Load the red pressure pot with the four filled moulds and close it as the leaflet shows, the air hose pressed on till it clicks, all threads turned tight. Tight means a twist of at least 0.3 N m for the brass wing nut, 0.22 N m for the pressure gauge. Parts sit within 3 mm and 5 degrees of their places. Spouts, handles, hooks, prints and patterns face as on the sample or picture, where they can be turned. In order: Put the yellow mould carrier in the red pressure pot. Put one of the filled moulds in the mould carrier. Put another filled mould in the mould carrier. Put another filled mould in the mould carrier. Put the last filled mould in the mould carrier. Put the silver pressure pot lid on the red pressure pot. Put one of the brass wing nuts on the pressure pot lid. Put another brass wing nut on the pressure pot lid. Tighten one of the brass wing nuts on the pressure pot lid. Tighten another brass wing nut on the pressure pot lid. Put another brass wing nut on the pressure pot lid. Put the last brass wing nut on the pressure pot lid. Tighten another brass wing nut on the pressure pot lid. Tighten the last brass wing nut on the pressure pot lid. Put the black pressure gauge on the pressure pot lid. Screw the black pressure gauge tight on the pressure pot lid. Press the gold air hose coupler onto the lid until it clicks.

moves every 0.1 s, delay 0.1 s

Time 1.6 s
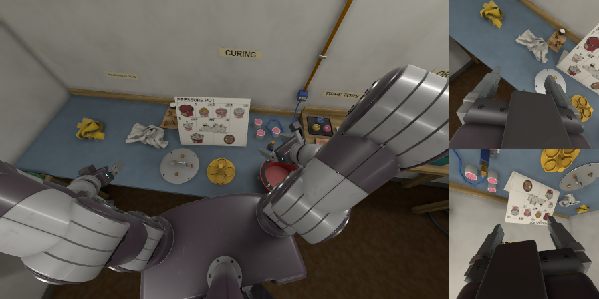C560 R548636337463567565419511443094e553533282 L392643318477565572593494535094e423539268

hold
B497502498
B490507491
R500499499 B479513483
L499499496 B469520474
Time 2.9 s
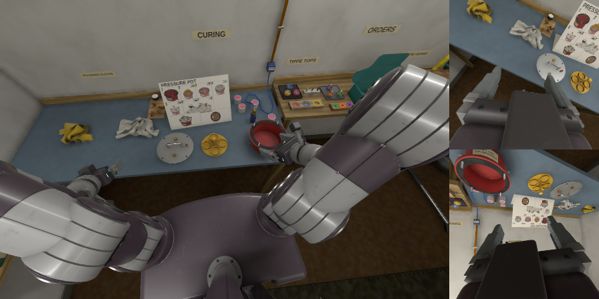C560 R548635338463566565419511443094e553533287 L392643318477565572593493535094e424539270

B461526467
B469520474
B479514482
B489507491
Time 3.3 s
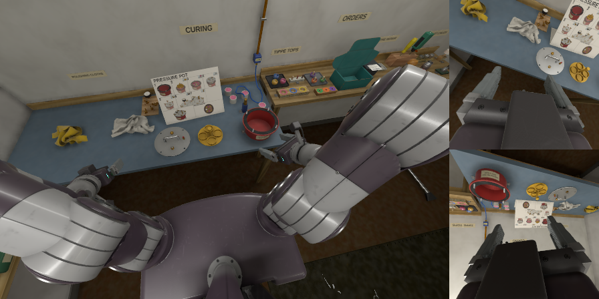C560 R549635338463566565419511443094e553533285 L393643319477565573593493535094e424539270

hold
hold
hold
hold
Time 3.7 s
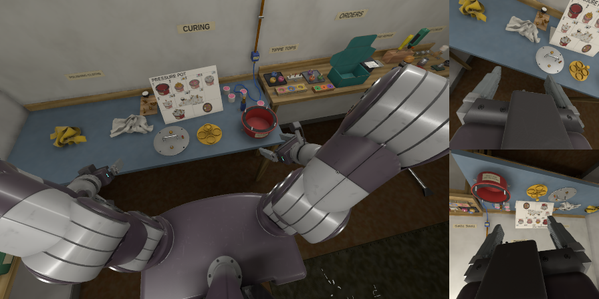C560 R548636337463567565419511443094e553533282 L392643318477565572593494535094e423539267

hold
hold
hold
hold
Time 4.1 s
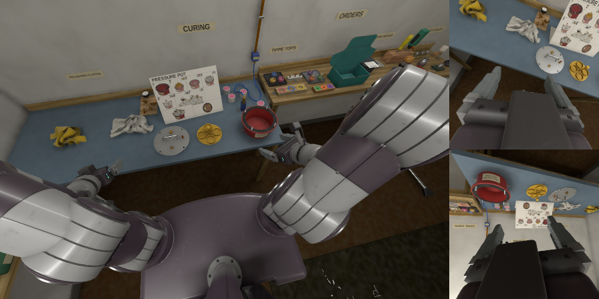C560 R548635338463567565419511443094e553533282 L392643318477565572593493535094e423539268

R501500501509485485500 L494500498498499502500
R500500500517469470500e496502496 L485499494496498505500
R500499499521462463500e498501498 L473499487492495508500
R500499499521461463500e501499501 L463498481489493511500
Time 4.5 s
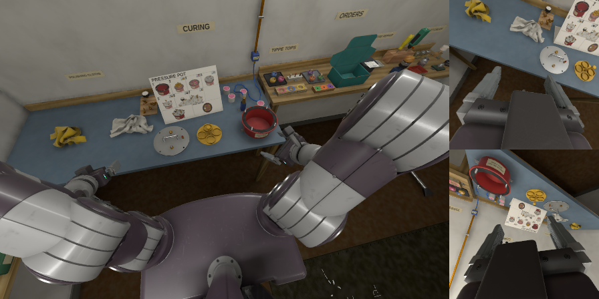C560 R548636337463567565444540427094e552534281 L388643316473567569593499537094e423539267

R500500500521461463500e500499501 L459496477487493512500
R500500500522461463500e500500501 L458494475486492512500
R500500500522462463500e500501499 L459492471485491511500e505500497
R500500500520464466482e499499499 L461490468484491509500e506497495
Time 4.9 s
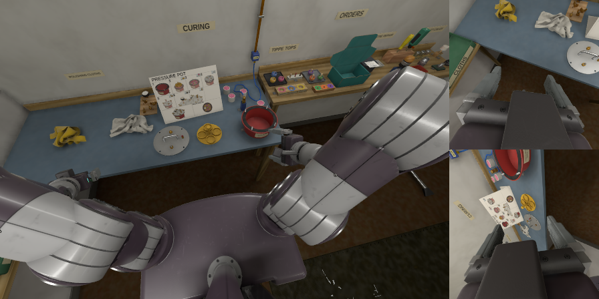C560 R548635337463566565518574435094e552533281 L371641307455572553587522545094e425538265

R499501501511475478500 L463488465483491506500
R497503502502487492468 L466486463483491504500
R494506504495491499500 L471482463483491501500
R493509506492490500500 L477479464485492498500
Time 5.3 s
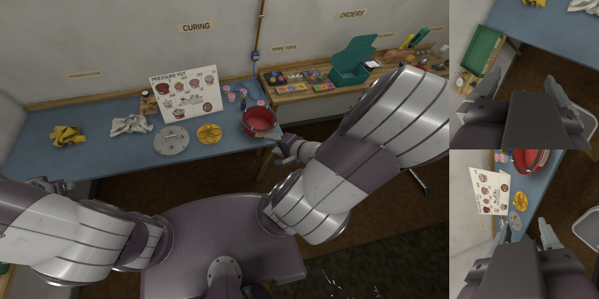C560 R547635338460568561555571456060e552533282 L356637293444577530579539547094e428536263

R493509506492490499500 L485479473489494497500
R494508506493492499500 L491485481493496496500
R495506505494493499500 L494488485495498496500
R495507505494492498500 L497490489496499495500
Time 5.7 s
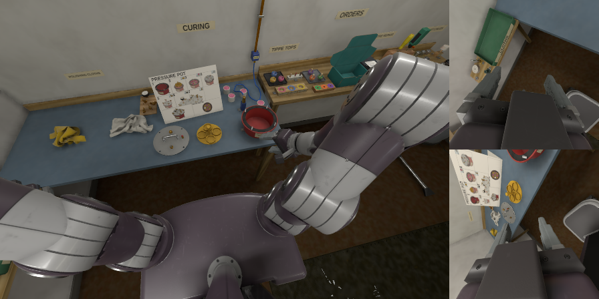C560 R544639340454575547561566456060e555533289 L351630283446583514577542547094e427531262

R494510508493490496500 L499489492498500495500
R493514512491488494500 L500491496500501496500
R493515517491487492500
R492515521492487490500
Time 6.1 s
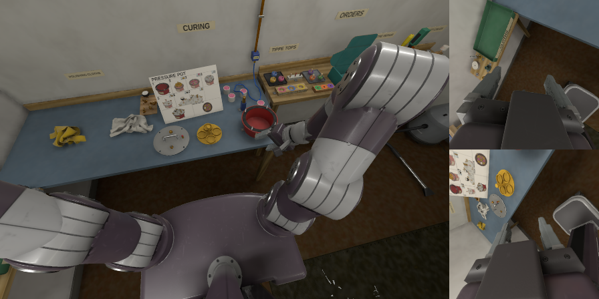C560 R542644345453583531572556459060e556535297 L350626281451586512580539546094e427529261

R489515525494487489500
R485516530497487487500 L500499500
R481516536500487486500
R476514540502488486500
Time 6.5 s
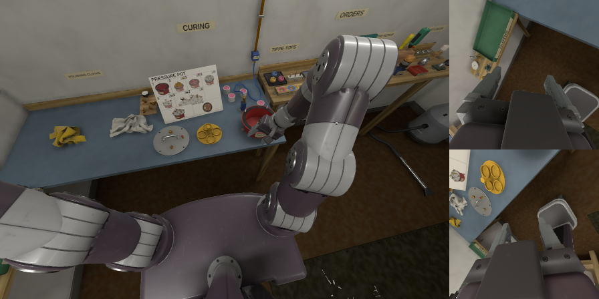C560 R537651356464592515587539471060e552539310 L350626281451586512580539546094e427529261

R471512542505489487500
R465510542507489488500
R460508540509490490500
R456505536510491493500
